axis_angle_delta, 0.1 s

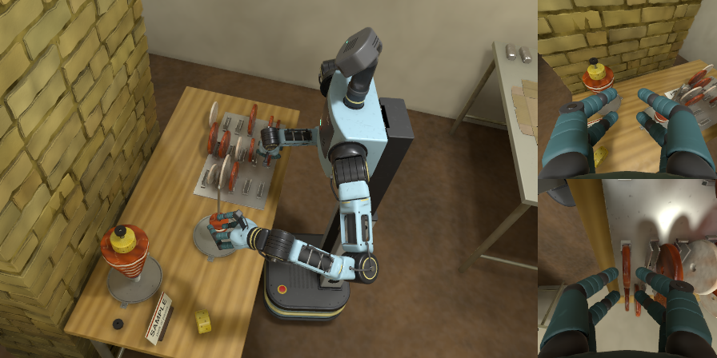R 270 -199 117, -8 -46 -88, 98 -21 2, 21, tips 19 -19 131, 19 19 131, -19 18 131, -19 -18 131. L 452 387 440, 72 -49 -48, -56 -83 0, 26, tips 19 21 131, 19 -21 131, -19 -21 131, -19 21 131. Base. Camera 421 1056 1531, -8 -61 -78, -99 0 10

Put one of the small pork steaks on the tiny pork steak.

right position: -0.1 -0.2 -0.1; rotation: -0.80 0.56 -0.22 1.2; index: 0.0 0.0 0.0; middle: 0.0 0.0 0.0; ring: 0.0 0.0 0.0
left position: 0.0 0.0 0.0; gripper: 2.6; thumb: 0.0 0.0 0.0; index: 0.0 0.0 -0.1; middle: 0.0 0.0 0.0; ring: 0.0 0.0 0.0
base: 0.0 0.0 0.0
